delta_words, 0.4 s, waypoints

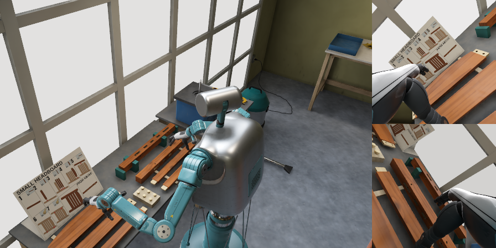R 35 1320 1564, -1 99 12, -96 -5 28, 96, tips 15 -12 123, 21 106 124, 4 106 125. L -350 1301 1012, 0 100 1, 84 0 -54, 96, tips 15 36 106, 21 -130 107, 4 -130 108. Base. Camera 1474, 3 59 81, 100 -6 0

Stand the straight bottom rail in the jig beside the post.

R right 33 down 40 near 41 tipnear 6 cw 14t500500500 L right 0 tipaway 0t500500500i500500500m500500500 B500500500
